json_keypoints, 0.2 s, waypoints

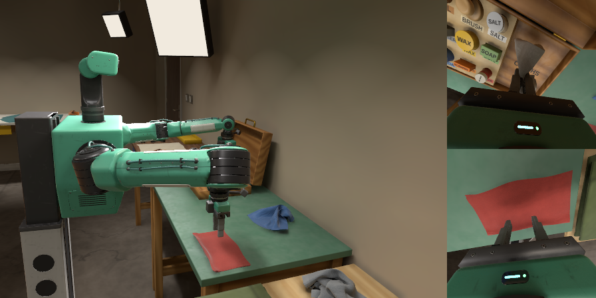R 470 -153 77, 0 0 -100, 3 -100 0, 44. L 685 468 163, -2 11 -99, 33 -94 -11, 7. Base. Camera 150 -1209 648, 29 93 -24, 96 -29 3
{"right": {"points": [469.9, -152.8, 197.2, 468.9, -121.2, 77.1, 470.9, -185.4, 77.4]}, "left": {"points": [686.9, 454.8, 282.3, 689.3, 455.8, 161.6, 680.4, 481.0, 164.6]}, "base": [0.0, 0.0, 0.000]}

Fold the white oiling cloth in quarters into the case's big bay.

{"right": {"points": [469.7, -152.6, 197.3, 468.8, -121.0, 77.2, 470.8, -185.2, 77.4]}, "left": {"points": [690.3, 453.4, 283.3, 692.9, 453.2, 162.6, 681.4, 475.6, 165.0]}, "base": [0.1, 0.0, 0.000]}
